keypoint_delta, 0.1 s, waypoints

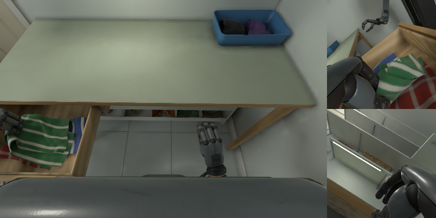R 140 527 214, -18 24 95, -5 -97 23, 21, tips 17 28 124, 25 66 125, 6 66 124, -14 65 121. L -576 542 216, 16 99 0, -99 16 -1, 0, tips 16 -34 124, 24 -51 125, 6 -51 126, -13 -48 122. Base. Head 0 60. Camera 1310, 0 87 50, 100 0 0

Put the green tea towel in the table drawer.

R500501500500494501501503499t500500500i500500500m500500500r500500500 L495510500502500500493501500t504467485i498518491m500512493r501501500 B500500500 E499500
